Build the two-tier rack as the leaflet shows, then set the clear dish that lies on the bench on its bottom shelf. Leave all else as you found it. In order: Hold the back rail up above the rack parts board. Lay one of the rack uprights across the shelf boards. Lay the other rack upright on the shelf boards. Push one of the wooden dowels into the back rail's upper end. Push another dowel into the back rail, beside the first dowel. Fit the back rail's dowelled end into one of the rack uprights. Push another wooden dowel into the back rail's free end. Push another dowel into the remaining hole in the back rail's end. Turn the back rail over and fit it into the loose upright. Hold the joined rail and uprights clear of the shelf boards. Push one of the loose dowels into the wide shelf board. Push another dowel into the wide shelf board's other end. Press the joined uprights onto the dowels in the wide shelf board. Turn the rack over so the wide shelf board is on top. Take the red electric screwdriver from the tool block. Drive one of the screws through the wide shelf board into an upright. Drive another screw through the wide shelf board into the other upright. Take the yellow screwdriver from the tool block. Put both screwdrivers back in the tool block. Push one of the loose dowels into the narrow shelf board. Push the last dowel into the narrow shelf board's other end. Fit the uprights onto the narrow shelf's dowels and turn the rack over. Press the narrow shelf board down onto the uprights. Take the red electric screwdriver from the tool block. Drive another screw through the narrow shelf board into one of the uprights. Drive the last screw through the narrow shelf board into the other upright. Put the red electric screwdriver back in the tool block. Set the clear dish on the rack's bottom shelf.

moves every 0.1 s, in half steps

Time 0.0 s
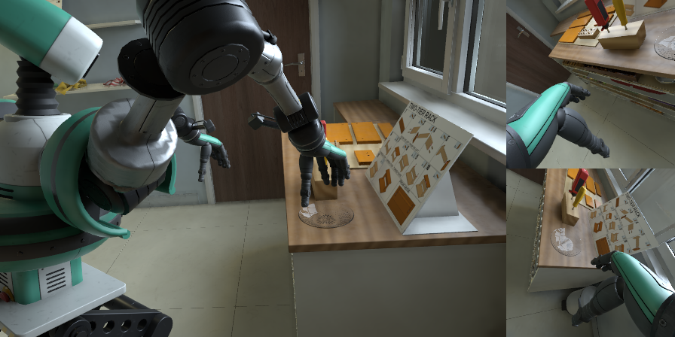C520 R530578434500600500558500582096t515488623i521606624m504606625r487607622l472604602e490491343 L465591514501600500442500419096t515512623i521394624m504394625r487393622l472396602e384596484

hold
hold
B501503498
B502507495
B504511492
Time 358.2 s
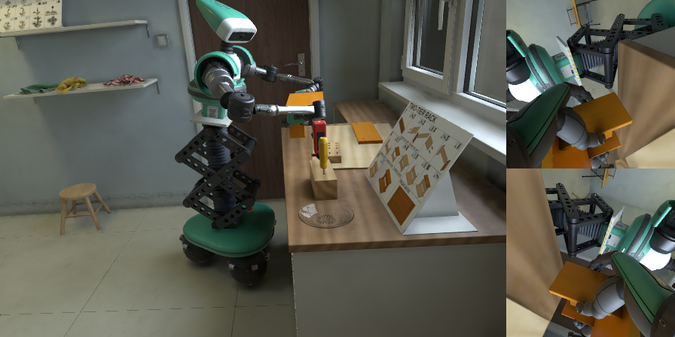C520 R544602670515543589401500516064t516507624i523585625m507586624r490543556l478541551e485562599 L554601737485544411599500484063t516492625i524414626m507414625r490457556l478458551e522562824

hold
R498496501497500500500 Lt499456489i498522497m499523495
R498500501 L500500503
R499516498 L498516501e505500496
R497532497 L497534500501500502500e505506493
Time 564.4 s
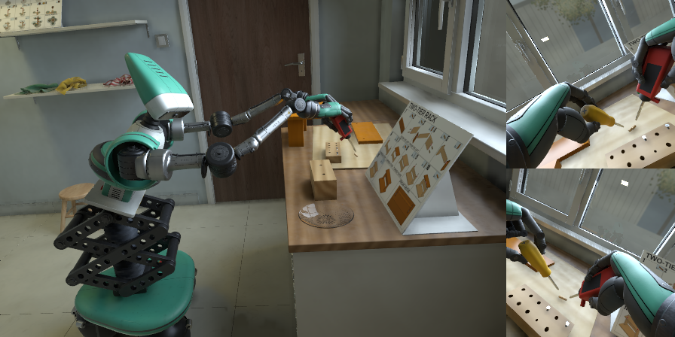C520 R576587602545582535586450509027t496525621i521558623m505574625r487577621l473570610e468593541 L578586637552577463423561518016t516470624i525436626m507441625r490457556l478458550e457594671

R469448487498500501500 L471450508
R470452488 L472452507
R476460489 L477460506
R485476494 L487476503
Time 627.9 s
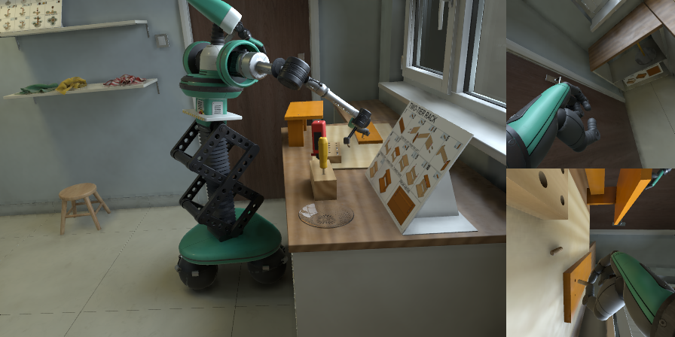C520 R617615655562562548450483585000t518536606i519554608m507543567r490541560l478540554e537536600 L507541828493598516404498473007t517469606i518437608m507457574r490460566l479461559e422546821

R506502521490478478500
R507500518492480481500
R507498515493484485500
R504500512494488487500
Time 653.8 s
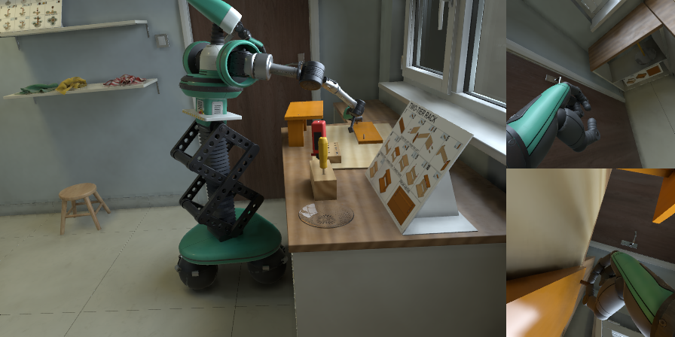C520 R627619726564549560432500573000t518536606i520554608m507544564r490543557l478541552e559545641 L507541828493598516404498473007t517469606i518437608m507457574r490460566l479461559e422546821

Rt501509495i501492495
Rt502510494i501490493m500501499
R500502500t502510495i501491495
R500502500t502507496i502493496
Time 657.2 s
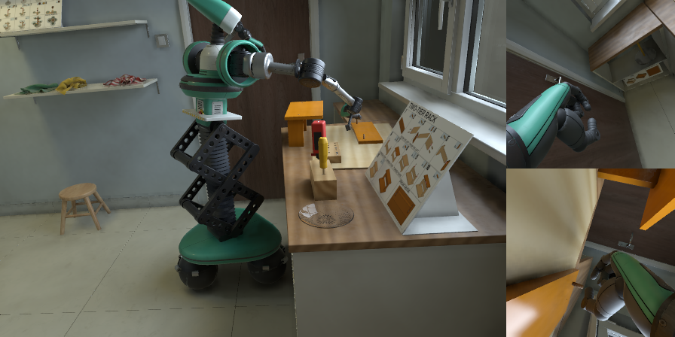C520 R623614722564548560432500573007t517531606i518563608m507543574r490540566l478539559e558542633 L507541828493598516404498473007t517469606i518437608m507457574r490460566l479461559e422546821

R500472500l501500500
R499444498
R498422491e496450470
R495416481e491444463
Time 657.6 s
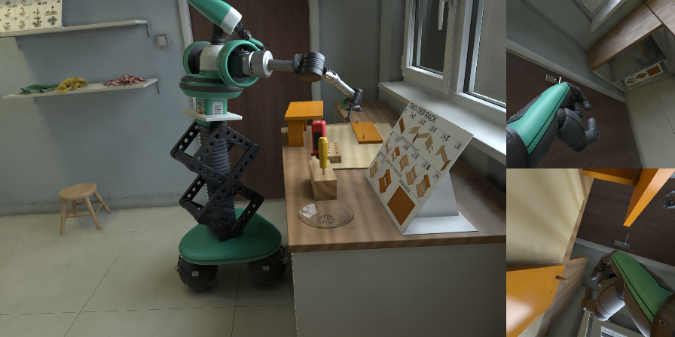C520 R623602721564548560432500573007t517531606i518563608m507543574r490540566l479539559e557535629 L507541828493598516404498473007t517469606i518437608m507457574r490460566l479461559e422546821

R494410467e481446451
R492408455e470456440
R492412452e468476441
R494416454e467484447
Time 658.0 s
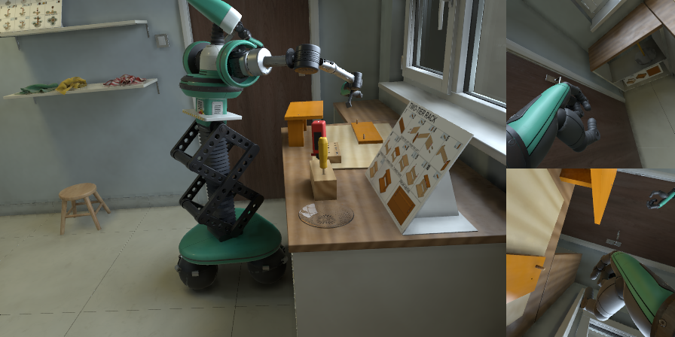C520 R621583712564548560432500573007t517531606i518563608m507543574r490540566l479539559e551526617 L507541828493598516404498473007t517469606i518437608m507457574r490460566l479461559e422546821

R495426458e468486454
R496432463e471492461
R495440465e472498466
R495448471
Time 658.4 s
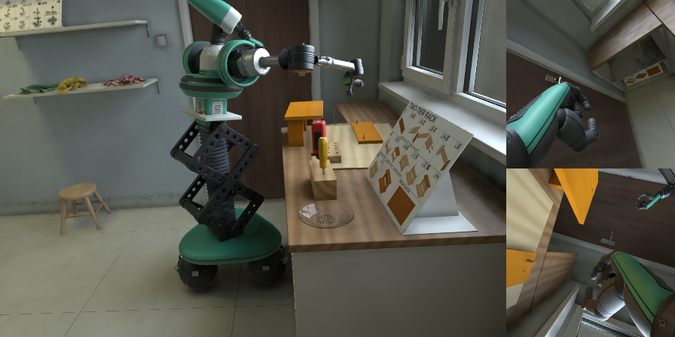C520 R620569704564548560432500573007t517531606i518563608m507543574r490540566l479539559e545525608 L507541828493598516404498473007t517469606i518437608m507457574r490460566l479461559e422546821

R499468483
hold
R500500500
hold
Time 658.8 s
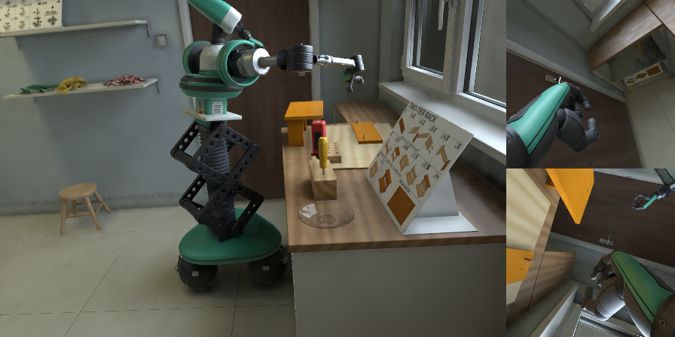C520 R620567703564548560432500573007t517531606i518563608m507543574r490540566l479539559e543525607 L507541829493598516404498473007t517469606i518437608m507457574r490460566l479461559e422546821

hold
B499502494
B496506483
B493511470
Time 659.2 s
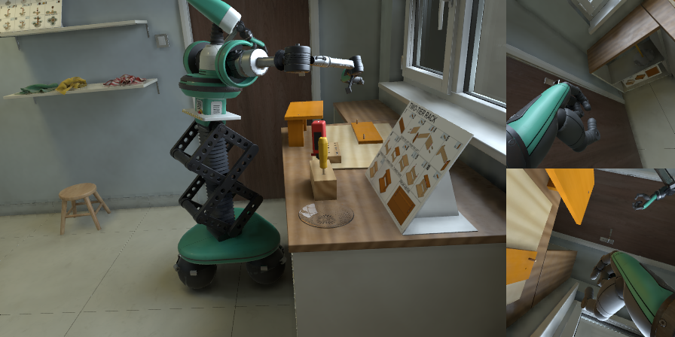C520 R619567698566548558434500575007t517531606i518563608m507543574r490540566l479539559e540525605 L510541827494598516403498476007t517469606i518437608m507457574r490460566l479461559e423546822

B491515458
B489518447
B487521438
B486524431
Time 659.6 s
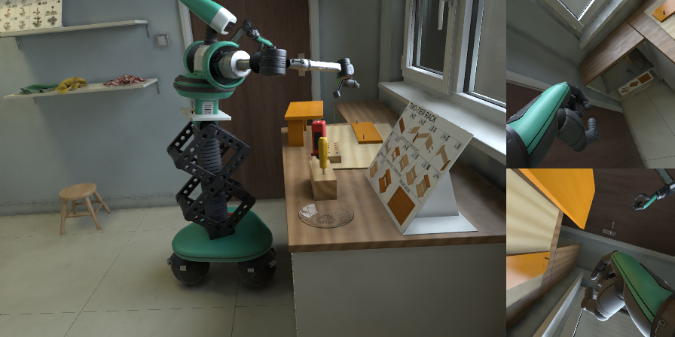C520 R608567675575548546448500585007t517531606i518563608m507543574r490540566l479539559e518525597 L522541820497598517400498492007t517469606i518437608m507457574r490460566l479461559e435546829

B485526426
B484527423
B484527421
B485527422
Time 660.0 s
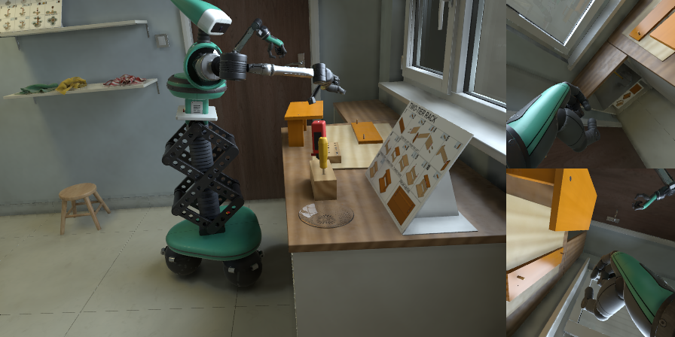C520 R588567646583548528468500595007t517531606i518563608m507543574r490540566l479539559e483525591 L537541808501598517401498515007t517469606i518437608m507457574r490460566l479461559e454546836

B485525426
B486523432
B488521440
B489518449
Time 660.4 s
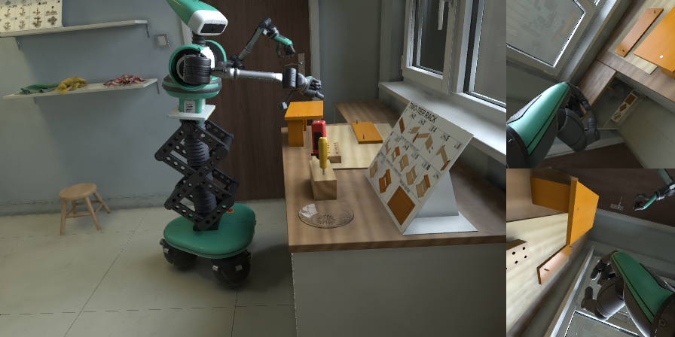C520 R566567626587548512487500599007t517531606i518563608m507543574r490540566l479539559e451525592 L547541795504598517406498534007t517469606i518437608m507457574r490460566l479461559e472546838

B491514460
B494509472
B497505484
hold
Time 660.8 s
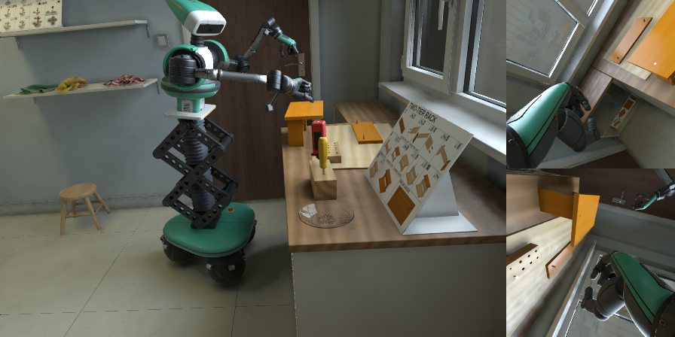C520 R557567620588548505494500600007t517531606i518563608m507543574r490540566l479539559e437525595 L550541789505598517409498540007t517469606i518437608m507457574r490460566l479461559e480546838

hold
hold
hold
hold
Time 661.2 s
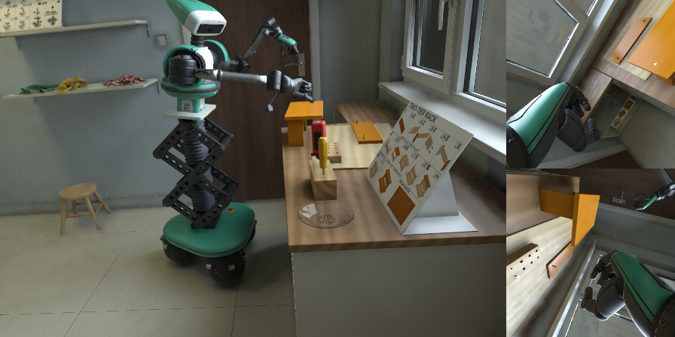C520 R557567620588548505494500600007t517531606i518563608m507543574r490540566l479539559e437525595 L550541789505598517409498540007t517469606i518437608m507457574r490460566l479461559e480546838

R499502506490494490500 L516494507511506491500
R502506512478486482500 L535490515522510480500
R503508513470482475500 L548486521530514473500
R503506516467478472500 L554484526535516470500
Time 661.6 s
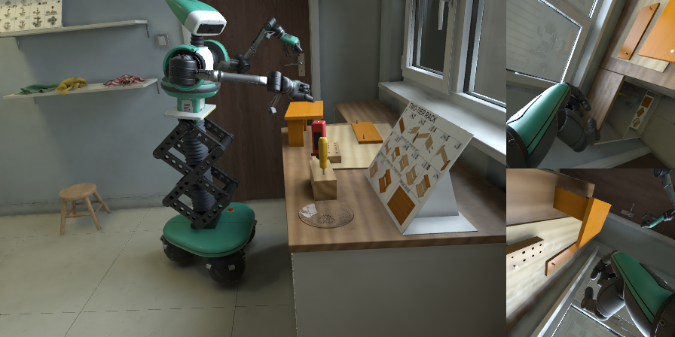C520 R558568622593536507485518597007t517531606i518563608m507543574r490540566l479539559e437525595 L559539793521593531412504548007t517469606i518437608m507457574r490460566l479461559e480545838

R502508519462476469500 L562482530541520465500
R503510520458474464500 L565482530544522462500
R502508522457472463500 L561478528547520462500
R500506523457472463500 L554476526551520464500
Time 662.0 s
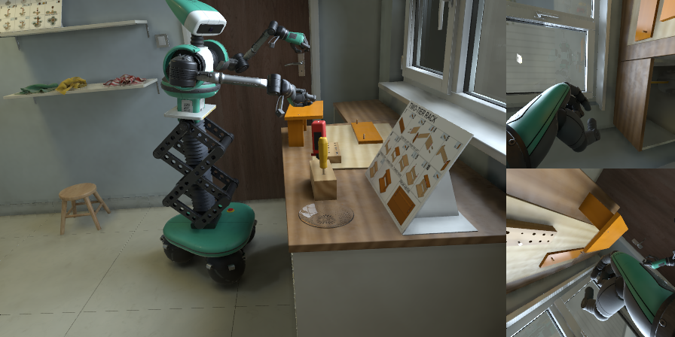C520 R559569627597516518476551583007t517531606i518563608m507543574r490540566l479539559e437526595 L573533800549569553422508562007t517469606i518437608m507457574r490460566l479461559e479544839

R498504522459472461500 L546470519553518467500
R498504522459472461500 L540466514555518469500
R498504522459472461500 L536464512556516470500
R496504524457472463500 L533466512557516472500
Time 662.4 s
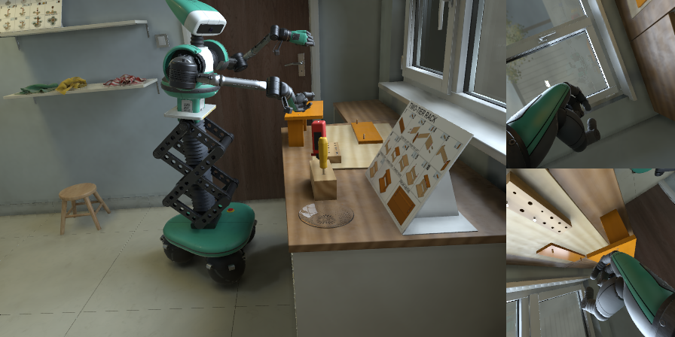C520 R558569633593497537480579557007t517531606i518563608m507543574r490540566l479539559e437528595 L582525804568532566431497572007t517469606i518437608m507457574r490460566l479461559e477543840

R493502523457472463500 L532466511556516473500
R492502522459472461500 L529468507557514475500
R490502523459472461500 L522470498558512476500
R492502522459472461500 L514472489558512476500
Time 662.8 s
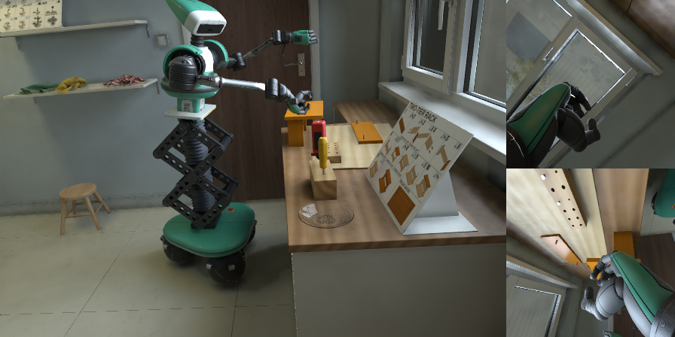C520 R556569639581487558497596527007t517531606i518563608m507543574r490540566l479539559e436529595 L588517804577491563436478574007t517469606i518437608m507457574r490460566l479461559e476542841

R489502522459472461500 L509474480559512478500
R488502523459472461500 L507474479561510480500
R488502520459472461500 L507472479559510478500
R486504521457472463500e497498500 L507474479559510478500
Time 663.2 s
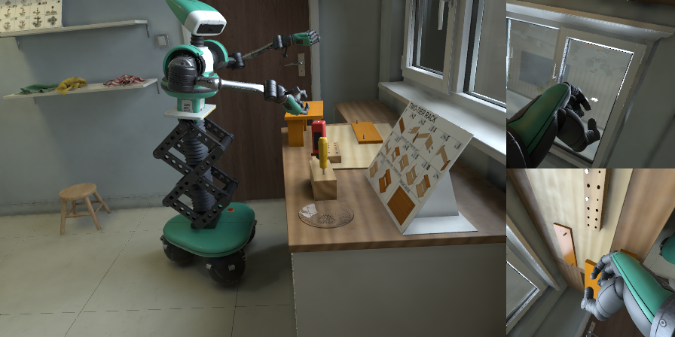C520 R553570644562487577522598498007t517531606i518563608m507543574r490540566l479539559e436530594 L590510799576454545436458565007t517469606i518437608m507457574r490460566l479461559e474541842

R485506520457472463500e497498500 L507478477559510481500
R485504520459472461500e497498500 L501484473559508481500
R484506518458472464500 L497496464559508478500
R484504515457472463500 L492504458561508480500
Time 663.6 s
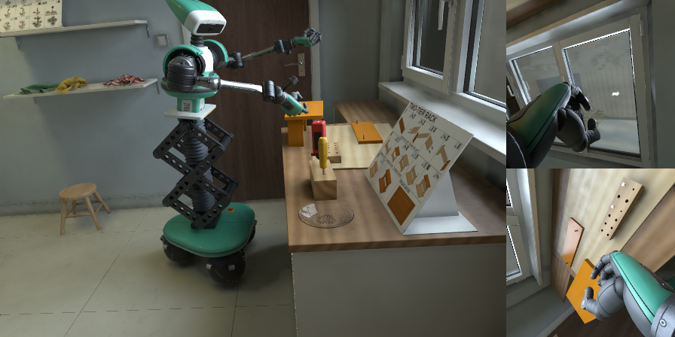C520 R549572649543499590550583477007t517531606i518563608m507543574r490540566l479539559e435530594 L590506791569429514432444547007t517469606i518437608m507457574r490460566l479461559e473541842

R483508514457472463500 L489510455559508481500
R483508514457472463500 L488508453559510481500
R482508512457472463500 L491510453561510480500
R482510512457472463500 L489510455561508480500
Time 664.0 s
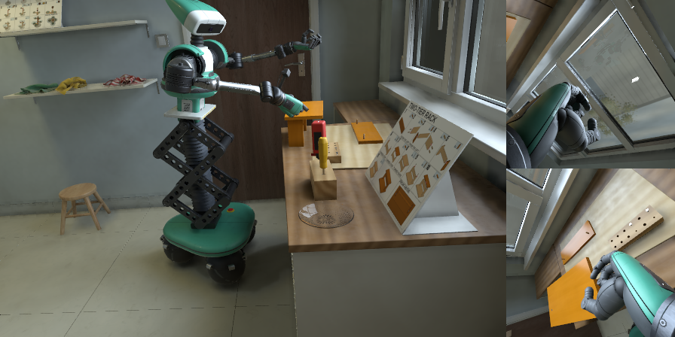C520 R545574652526520595576557467007t517531606i518563608m507543574r490540566l479539559e433531594 L587508780557421476425439525007t517469606i518437608m507457574r490460566l479461559e472541843

R485510510458474464500 L486516454559508481500
R485510507460474466500 L485520456558510479500
R485508504461476467500 L483536457559512478500
R487508503462478469500 L479548458559512478500
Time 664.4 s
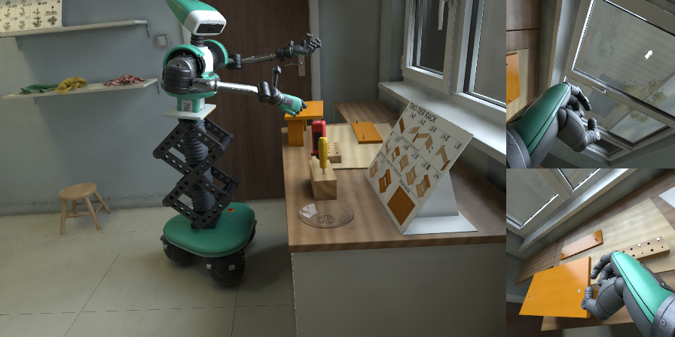C520 R541577653517543589592526471007t517531606i518563608m507543574r490540566l479539559e432531594 L583515769541432440417445505007t517469606i518437608m507457574r490460566l479461559e472542843

R490508503466480474500 L477558459558514479500
R490508503468482477500 L476560460558514479500
R491508502472484479500 L478562466558512479500
R493506501478486482500 L477558462559512478500
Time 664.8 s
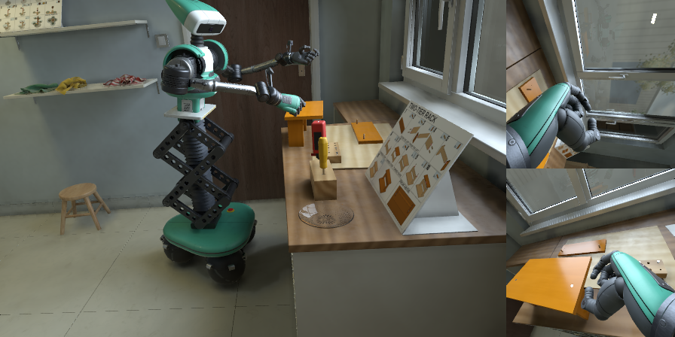C520 R539580653514559579598504480007t517531606i518563608m507543574r490540566l479539559e430531594 L577528760525458413409460494007t517469606i518437608m507457574r490460566l479461559e470558838

R494502502487490490500 L474560462559514478500
L474564467558518479500
R500500500 L471572480556520480500
L468582492556522480500
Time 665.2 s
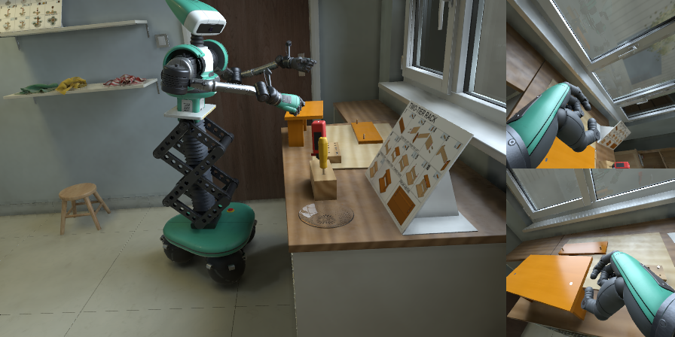C520 R539580653513562577598500483007t517531606i518563608m507543574r490540566l479539559e430531594 L570545753509495400403478492007t517469606i518437608m507457574r490460566l479461559e469563836

L467586501555524482500
L468584502553526483500
L470578501550524483500
L473574501546522484500
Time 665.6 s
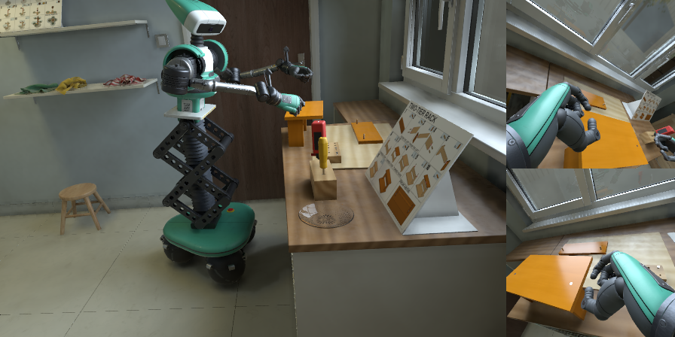C520 R539580653513562577598500483007t517531606i518563608m507543574r490540566l479539559e430531594 L563564754494532406400492504007t517469606i518437608m507457574r490460566l479461559e467563837

L473568501543520486500
L474562500538518487500
L479554499534516488500
L482546499531514491500
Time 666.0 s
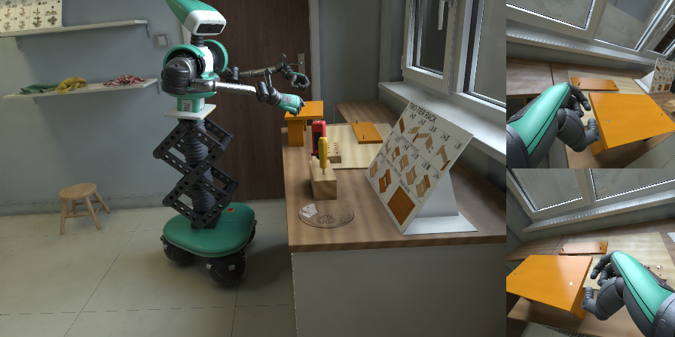C520 R539580653513562578598500483007t517531606i518563608m507543574r490540566l479539559e430531594 L558578755487557419401499516007t517469606i518437608m507457574r490460566l479461559e466561838

L490526500519508495500
L496510501
hold
hold
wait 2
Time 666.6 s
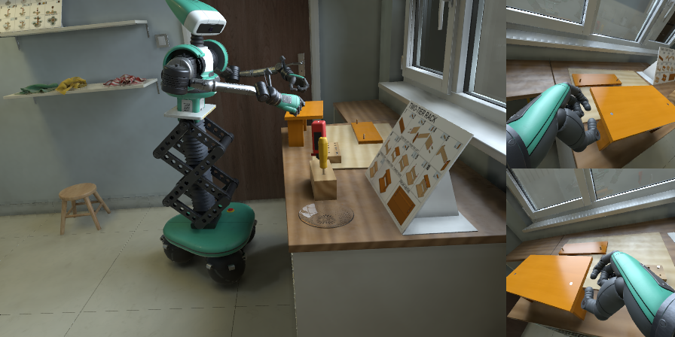C520 R539580653513562578598500483007t517531606i518563608m507543574r490540566l479539559e430531594 L557580755486562423402500518007t517469606i518437608m507457574r490460566l479461559e466560839

R497500500
L500498500
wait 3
Lt500501502i500499502
Lt501508510i499490511m499499512
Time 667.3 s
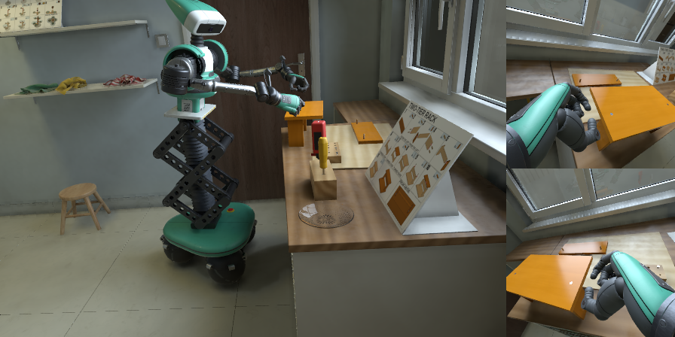C520 R538580653513562578598500483007t517531606i518563608m507543574r490540566l479539559e430531594 L557580755486562423402500518007t517469606i518437608m507457574r490460566l479461559e466560839

Lt501521517i501475517m498489532
Lt498535515i504465513m499461546
Lt498533506i505473504m501441535
Lt497521499i505488499m502456517
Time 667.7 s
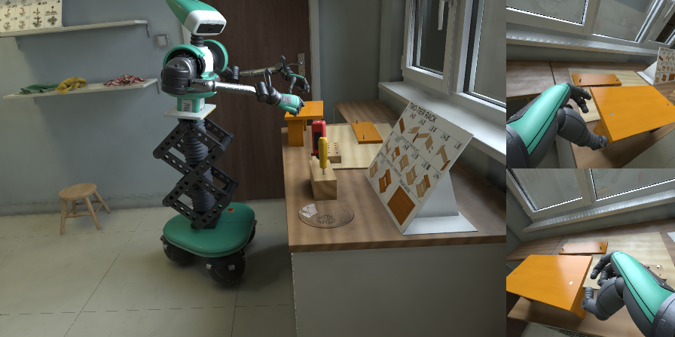C520 R538580653513562578598500483007t517531606i518563608m507543574r490540566l479539559e430531594 L557580755486562423402500518079t516503625i521399626m505420623r490460566l479461559e466560839

Li503495499m501474502
Li502494498
hold
hold
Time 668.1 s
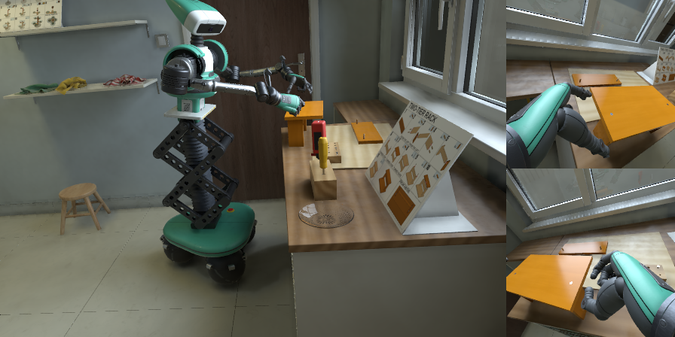C520 R538580653513562578598500483007t517531606i518563608m507543574r490540566l479539559e430531594 L557580755486562423402500518096t515512623i523397625m506394626r490460566l479461559e466560839

Rt500498503i500503505m499500503
Rt501487513i499515514m499503519
Rt500472518i501529517m498522541
Rt501467513i503532510m500548545
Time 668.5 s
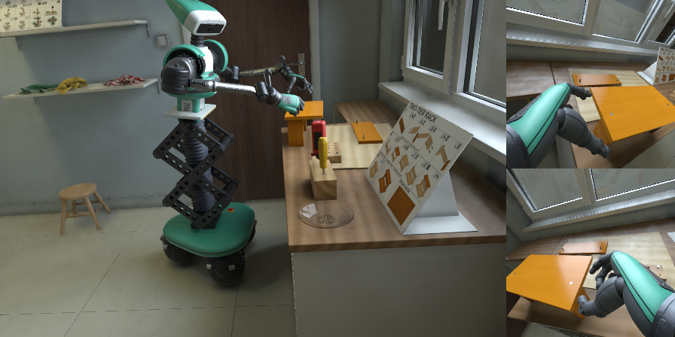C520 R538580653513562578598500483046t518510623i517588626m505555608r490540566l479539559e430531594 L557580755486562423402500518096t515512623i523397625m506394626r490460566l479461559e466560839

Rt498471503i505522502m501551528
Rt497484498i506512498m502541508
hold
Ri502502499
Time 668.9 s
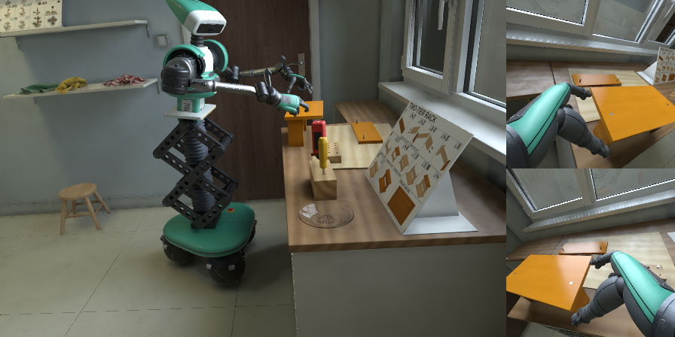C520 R538580653513562578598500483096t515488623i524603625m506605625r490540566l479539559e430531594 L557580755486562423402500518096t515512623i523397625m506394626r490460566l479461559e466560839

hold
R500502500 L500502500
R500514500e499518498 L500514500e503506503
R500532500e499540498 L500532500e505520506
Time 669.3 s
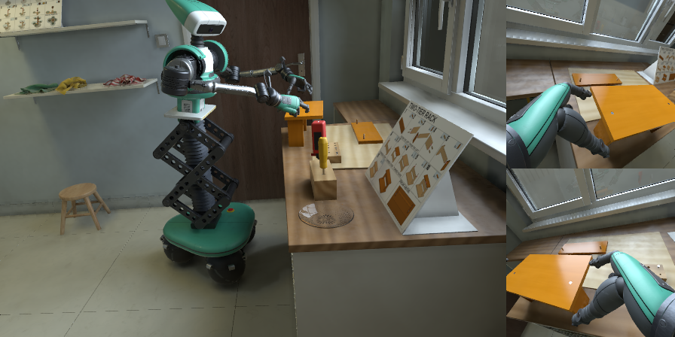C520 R538583653513562578598500483096t515488623i524601626m506606625r490540566l479539559e430533594 L557583755486562423402500518096t515512623i523397625m506394626r490460566l479461559e466560839

R500550500e499556498 L502548499e505536506
R503554497e500556497 L503556497e504542505
R502552499501500502500e502552499 L502552499500500503500e504538505
R500542500e500544497 L500542500e505534506
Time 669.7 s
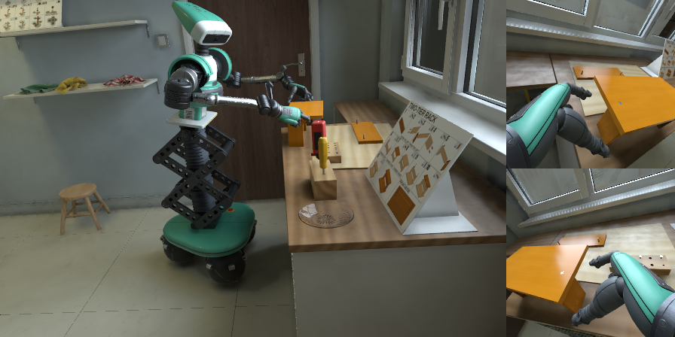C520 R539594653513561578598501483096t515488623i524601626m506606625r490540566l479539559e430544593 L557594755485561423402498518096t515512623i523397625m506394626r490460566l479461559e467568840

R498538501e500540497 L498536501500500500500e503532507
R500534500e500540497 L498536501e502534509
R500536500e500540497 L500536500e503534507
R500530500499500498500e497536497 L499530498499500498500e503534507
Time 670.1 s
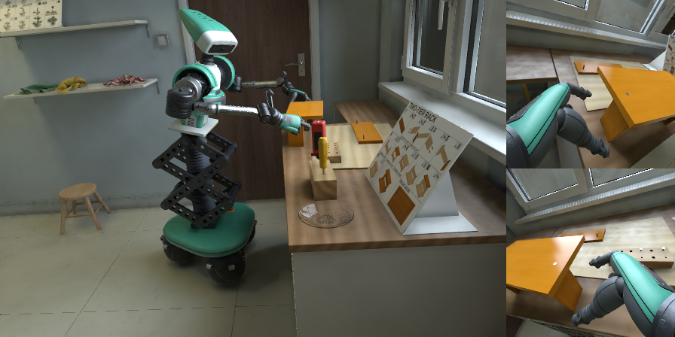C520 R539602653513562578598501482096t515488623i524601626m506606625r490540566l479539559e430553593 L557602755485562423402499518096t515512623i523397625m506394626r490460566l479461559e468576841

R498516501e496526498 L499516498e501528507
R498500501500500497500 L498500501500500497500e500518503
Le500504500
hold
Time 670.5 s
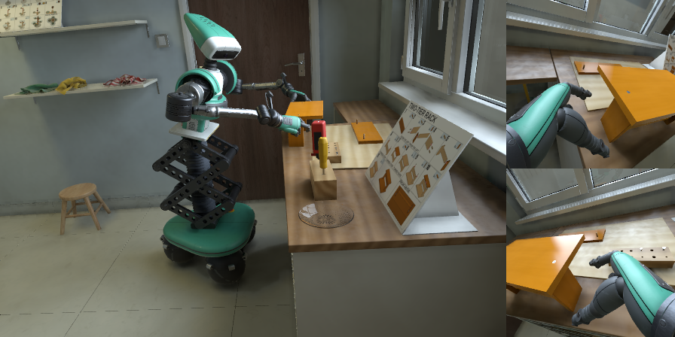C520 R539603653514562578598500482096t515488623i524601626m506606625r490540566l479539559e429556593 L557603755486562423402500518096t515512623i523397625m506394626r490460566l479461559e468579842

hold
hold
hold
hold
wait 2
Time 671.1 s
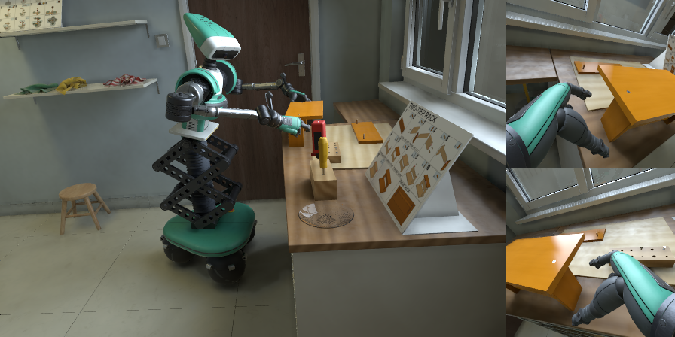C520 R539603653514561578598500482096t515488623i524602626m506606625r490540566l479539559e430556593 L557603755486562423402500518096t515512623i523397625m506394626r490460566l479461559e468579842

hold
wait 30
R504506525t500504501i500501499m500498500 L494504474t500499500i500499500m500501500
R509512547t500506502 L491510448m500500499
R511516555t500510503i500499500m500496501r500500499l500500499 L491514441t500487503i500507501m500508500r500500498l500500499
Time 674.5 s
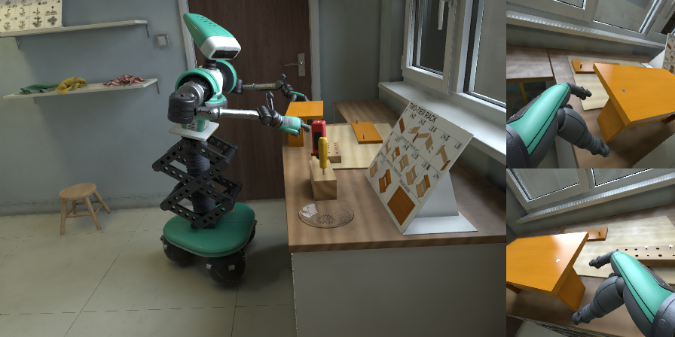C520 R539604658514561578598500483096t515491624i523600626m506604625r490540566l479539559e432558593 L556604749486562423402500518096t515511623i523397625m506395625r490460566l479461559e470580842

R511518552t500501500i500502499m500497500r500499500l500499500 L492516445498500501500t500497501i500501500m500502500r500501500l500500501
R508518545m500498500r500500501 L492516452i500500499m500502500r500500501l500500501
R504518537r500500501l500500501 L493516462i500497499r500500501
R503516529t500498500 L495518471
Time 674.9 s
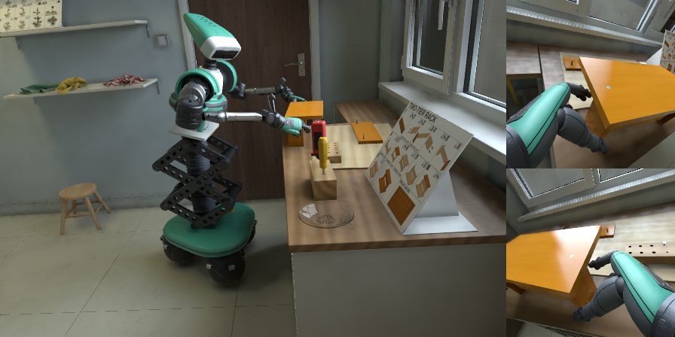C520 R541608667514561578598500483091t515493624i523597627m506601625r490540566l479539560e438564593 L554608739485561422402500518094t515507624i523399625m506398625r490460566l479461560e474586838

R502514522 L495516478
R502510512 L497510487
hold
hold
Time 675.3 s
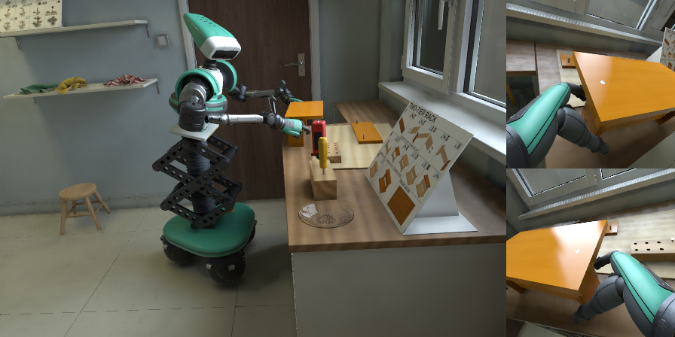C520 R542611671514561578598500483092t515492624i523597627m506601625r490540566l478539560e440566593 L554610736486561422402500518094t515508624i523398625m506399625r490460566l479461560e474589836

Rt500502500m500497500 Lt500497500i500504500m500503500
Rt500508500i501499498m500491500 Lt500491500i500510500m500509500
Rt500512500i501495498m500488500 Lt500488500i500513500m500512500
Rt500511500i500494499m500488500 Lt500489500i500513500m500512500
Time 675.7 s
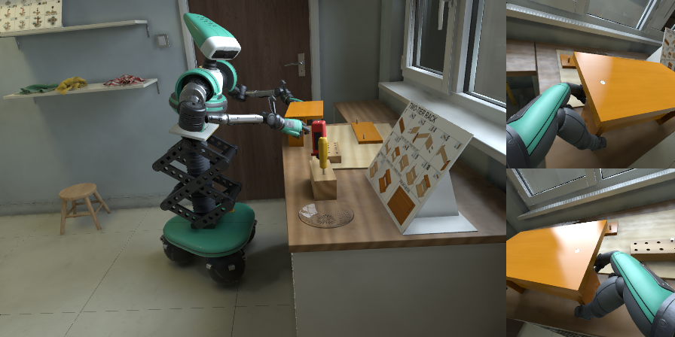C520 R542611670514561578598500483075t515502625i524593625m506591625r490540566l478539560e440566593 L554610736486561422402500518072t515497625i523410625m506409625r490460566l479461560e474589836

Rt500511500i500492500m500488500 Lt500489500i500513500m500512500
Rt500511500i500488500m500493500 Lt500496500i500503500m500502500l500500499
Rt500499500m500501500 Lt501476498i499511500m500509499r500500498l500500498
Rt500508500i500499500m500495499r500500499 Lt503456491i498521498m500518496r500500497l501500497
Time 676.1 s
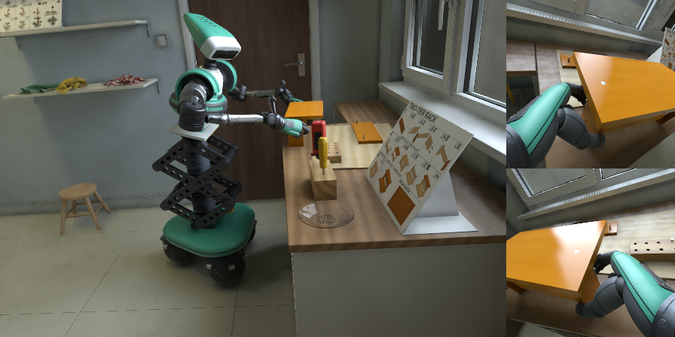C520 R542611670514561578598500483067t515505625i524586626m506588625r490540566l478539560e440566593 L554610736486561422402500518065t515493624i523413625m506413625r490460565l478461559e474589836

Rt502531496i499490500m500485497r500500497l500500498 L498498501t504446484i498528496m499525494r500500497
Rt504550487i498479498m499476494l501500497 Lr500500497l501499497
Rt505554483i498474497m499473493r500500497 Lt505446482i498531494m499528492r500500497
Rt505554482i498472496m499470492r500500497l501501497 Lr500500497l500500498
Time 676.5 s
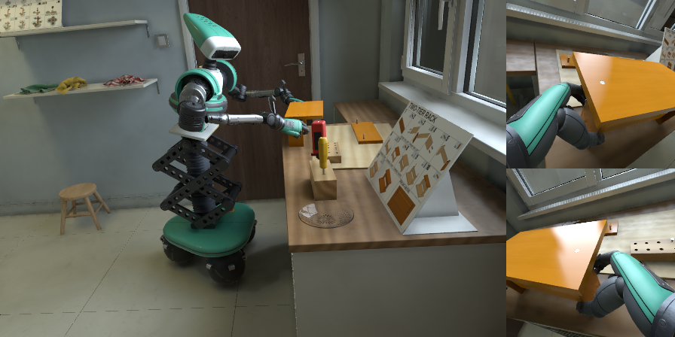C520 R542611670514561578598500483063t515509625i524587626m506587625r490540563l479539557e440566593 L554610736485561422402500518063t515491625i524414625m505413625r490460561l479460555e474589836

Rr500500497 Lm500528493r500500497l500500498
Rr500500497l500500498 Lt505450485i497529496m500526494l500500498
Rt504552483m500471492r500500497l500500498 Lt504456488i498525496m500523495r500499497l500499498
Rt504548487i498475497m500473494l500500498 Lt504461491i498522497m500520496l500499498
Rt503543489i498478498m499476495r500501497l500501498 Lt503465493i498520498m500518497l500499498
R500498500t503539491i499480498m499478495l500501498 Lt503467494i498519498m500517497r500499499
Rt502535493i499482498m499480496 Lt503468495i498518499m500516498l500499499
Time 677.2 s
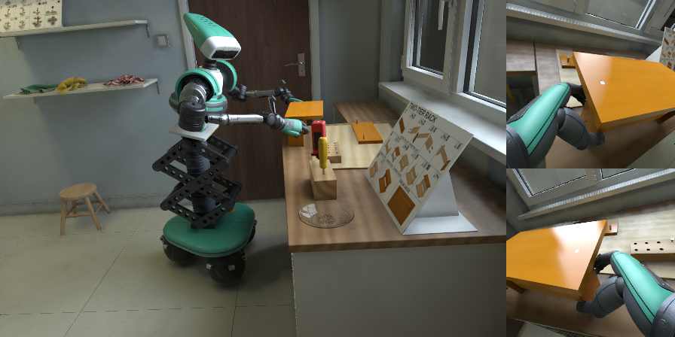C520 R542611670514561578599500483064t515508624i524587626m506587625r490541557l478541552e440566593 L554610736485561422402499518064t515492624i524414625m506413625r490459557l478459551e475589836

Rt502534494i499483499r500501499l500501499 Lt503464493i498521498m500518497r499499499
Rt502535493l500501499 Lt504458490i498524497m500521496r499499499
Rt503539491i499481498m500478495r499502499 Lt505449485i497528495m500526494r499498499
Rt504546488i498477497m500475494 Lt505447483i497530495m500527493
Rt505552483i498473496m500471492 Lt505446483
Rt505554482 Lt505447483
Rt505553483m499471492 Lt505449485i497528495m499525494
Rt504552484 Lt505453487i497526496m499523495
R500496500t504546487i498477497m499474494 L501496502t504459491i497522497m500520496
R500486500t503542490i498480498m499477495 L500486503t504462492i498521497m500519496
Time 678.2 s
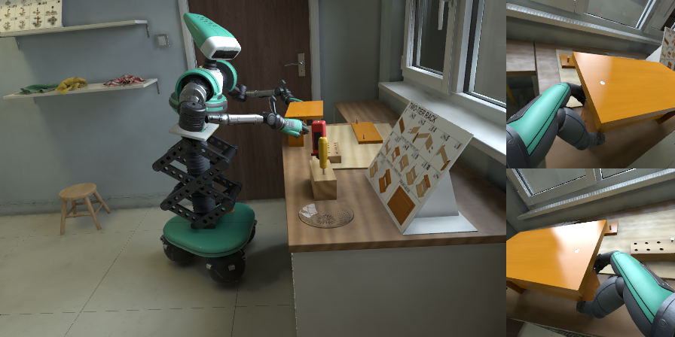C520 R542610670514561578598500483063t515508624i524586625m507586625r490543556l478542551e440566593 L554610736485561423402499519063t515492624i524414625m506414625r489457556l478458551e475589836

R500470500t503538492i499482499m499479496 L500472503t504464493i498520498m500517497
R499454498499502498500t503536493i499483499m499480496 L500452500
R500444497t503535493 L503442500t504463493m500518497
R519438495500500500500t503536493m500479496 L518438501499498498500t504459491i498523497m500520496
